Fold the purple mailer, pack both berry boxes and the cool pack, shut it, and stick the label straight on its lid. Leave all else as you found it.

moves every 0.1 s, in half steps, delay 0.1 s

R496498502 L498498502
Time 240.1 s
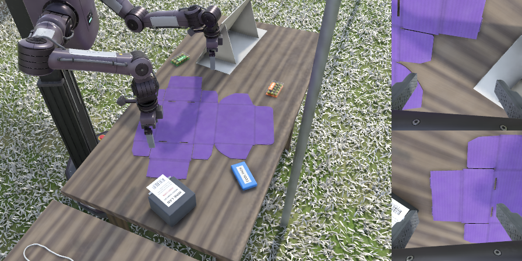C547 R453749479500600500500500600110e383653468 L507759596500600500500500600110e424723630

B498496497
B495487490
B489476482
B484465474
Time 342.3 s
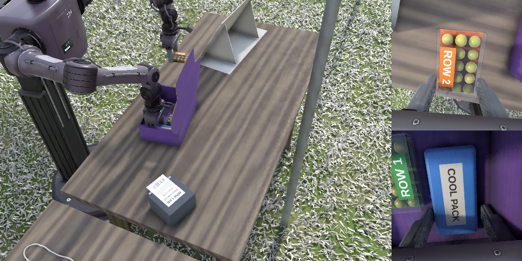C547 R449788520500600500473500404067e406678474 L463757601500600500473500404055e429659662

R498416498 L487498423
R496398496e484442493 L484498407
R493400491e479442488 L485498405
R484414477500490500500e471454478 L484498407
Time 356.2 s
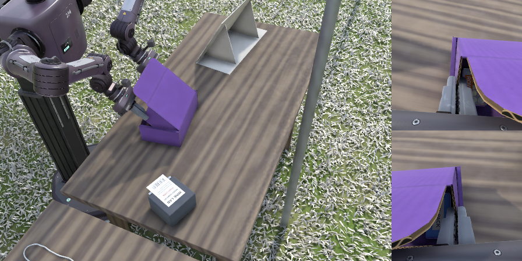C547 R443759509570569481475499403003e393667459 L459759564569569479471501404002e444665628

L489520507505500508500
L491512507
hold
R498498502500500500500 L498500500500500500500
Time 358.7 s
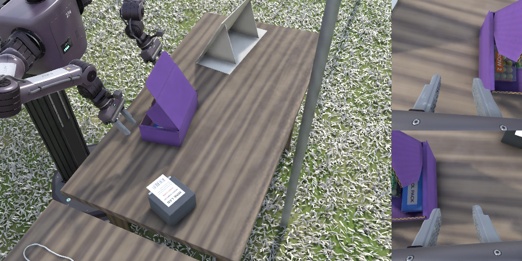C547 R430755493551586490474504404044e359669440 L458758585548586484471499404044e431666663

R519408481525498510500 L590476480496512522500
R521406485527498510500 L588476476496514522500
R525406492528498508500 L579486461496512524500
R526406496528496508509 L568500439496510524521
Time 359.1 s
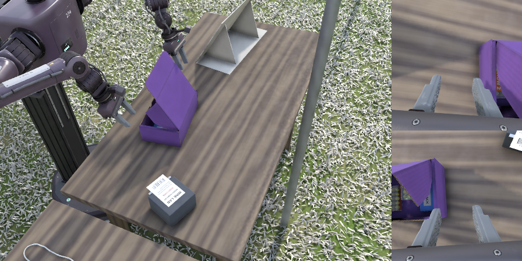C547 R434736487543590508475521406044e344670438 L478754582529593479464491407044e431666662

R539420515529498510500 L561512426496510524500e552500393
R557436540529500510500 L558516422496510522500
R566448555528500508500e569454523 L548518419495510520500
R568450561528502508500e568462525 L534520416493508518500
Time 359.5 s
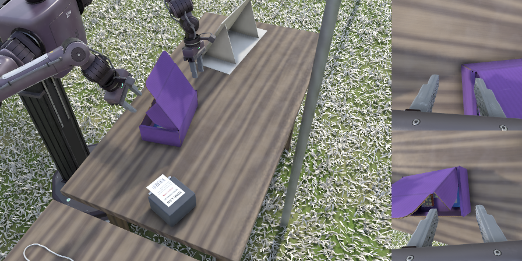C547 R443718490537588529474540412053e350664440 L493756566509596475459481411057e442666640

R566450565528502508500 L506524416493506514500
R561454568528502508500 L476532416491504507500
R549470580528502508500 L460536415488504501500
R534492595526504508500 L458536415488504501500
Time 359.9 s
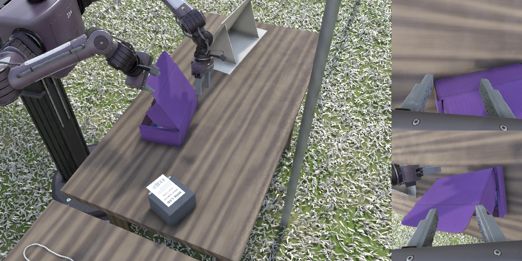C547 R459708504532582547470556423053e365658445 L495762546497595470456471415065e446673620

R523504604524506508500 L468524442492502501500
R519508604524506508500e549518519 L487508479
R509518599518506505500 L498500500
R495528594512504503500
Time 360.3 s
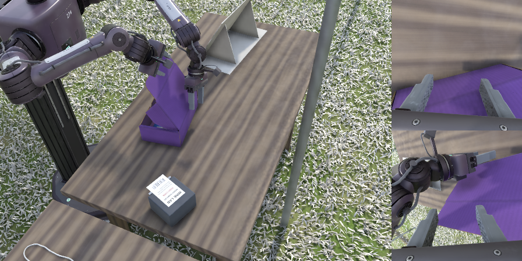C547 R465707523529575559464566434053e376661449 L489768533495593465455466417065e446678615

R489522565508502501500
R492510526
R496500504500500500500
L498498502
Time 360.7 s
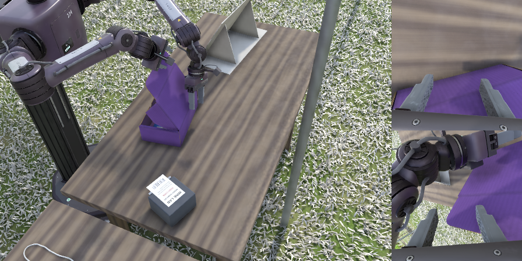C547 R465712540528571565460570441053e381664451 L489768534495593464455466417065e446678615

hold
hold
R498498502 L498498504
R498496504 L498494504
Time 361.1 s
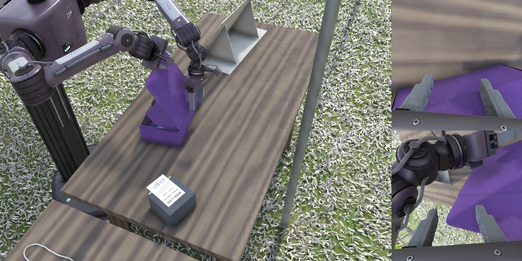C547 R465712539528571565460570441053e382664451 L489768534495593464455466417065e446678615

hold
hold
hold
R474516506
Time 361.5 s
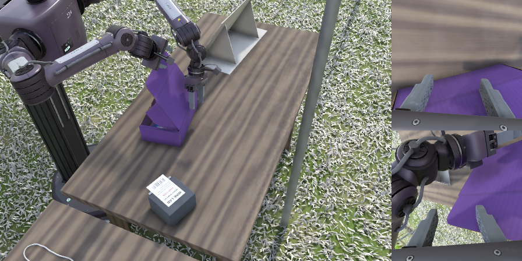C547 R465712540528571565460570441053e382664452 L489767534495593464455466417065e446678615

R447532510 L496500500
R437538514 L489500489
R437542516e479516485 L481500479
R441550516498500500500 L480502475
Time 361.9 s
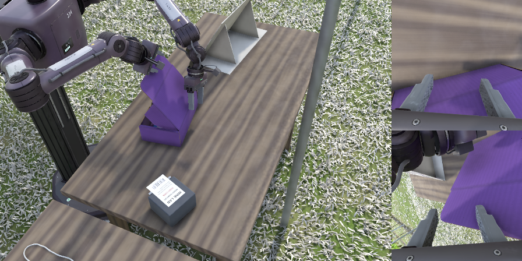C547 R456718542528571565460570441053e378668448 L488767533495593464455466417065e446678615

R447554516 L482502473
R451558515 L484502473
R455562515500500500500 L482502477
R459566513 L479502488
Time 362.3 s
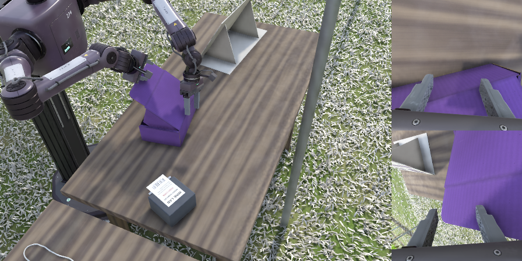C547 R444731545529571564461570440053e374672445 L484768526495593464455466417065e446679610

R463568511 L478504502
R469570510e502526496 L487508507
R475572508e508526503 L496510506
R481574507e510530501 L498510502
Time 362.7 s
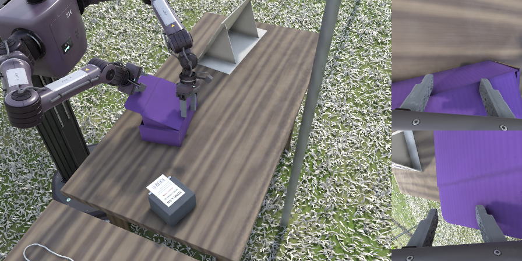C547 R436747547529571564461570440053e373679444 L481770525495593464455466417065e446679611

R486574505 L498510502
R487562509 L498510502
R487550513500502498500
R487542511
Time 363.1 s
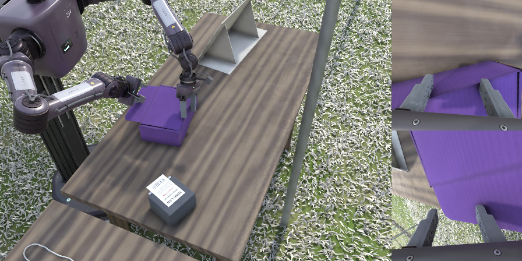C547 R433761548529571564461570440053e375686445 L481771525495593464455466418065e446680611

R481544509500502500500
R479552507500502500500
R484550505500504500500
R490548503500504498500e508522507
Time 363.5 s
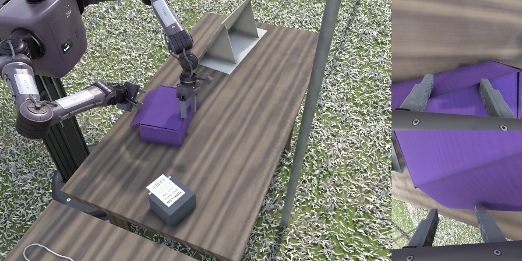C547 R431771550532570563461571441053e375692445 L481771525495593464455465418065e446680611

R498544500500504498500
R504526498
R506506498
hold
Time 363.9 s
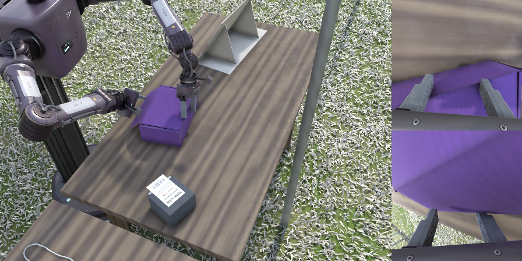C547 R430779550534570563460571442053e376696446 L481771525495593463455465418065e446681611

R502498500
R504494500498500498500
R512474499498502494500
R524450496499502490500
R531440492497500490500
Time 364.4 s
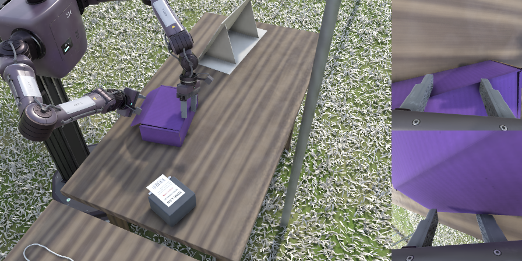C547 R430777550535570562461571442054e376695446 L481771525495593463455465418065e446681611

R531442492497498490500
R531444492497494490500 L492508503
R533446492495492490500 L492506503
R539452491493490487500 L490506503
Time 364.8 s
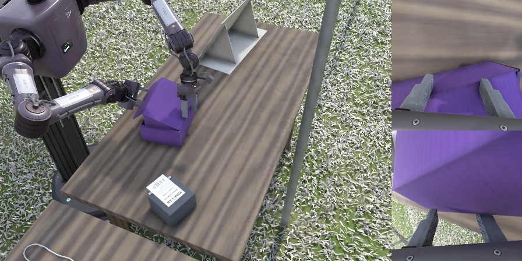C547 R435766549538569561467572439054e374690445 L482770525496593463456465418065e446680611

R547462489493488487500e516472507 L490506503
R553478488491490487500e523474510
R553492488489496487500e525486514
R535496492494510498500 L490508505
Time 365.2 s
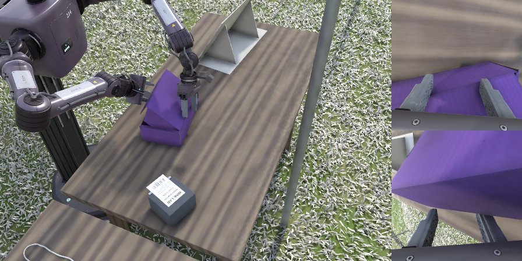C547 R444759546539570560477571433053e377684446 L482769525496593463456465417065e446680611

R512496499501524508500
R498496502505530512500
R496498502507532515500
R496500500509534515500
